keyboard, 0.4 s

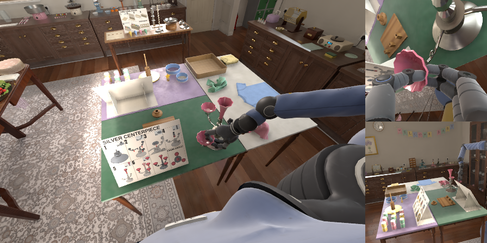R 148 714 458, -45 87 20, 83 49 -28, 0, tips 0 -12 158, 15 7 160, -15 7 160. Base. Head -24 49. Camera 881, -1 76 65, 100 2 0

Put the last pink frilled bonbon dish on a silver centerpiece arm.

> f10 w1
